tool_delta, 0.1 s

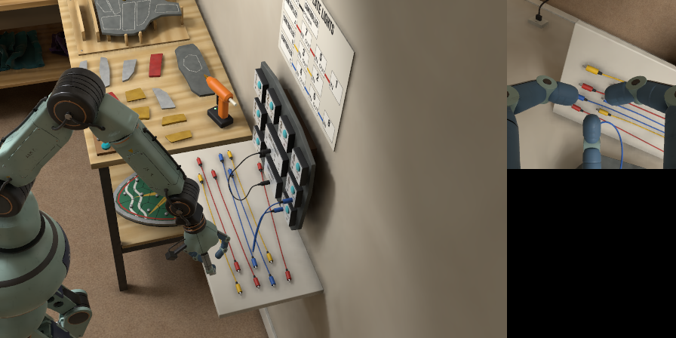R -28 1475 1002, 29 95 -8, -13 12 98, 28, tips 0 -22 132, 19 11 133, -19 11 132. Base. Camera 2425, 4 74 67, 100 -5 0

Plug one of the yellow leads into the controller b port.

R514481535495522527501t500500500i500500500m500500500 B500500500
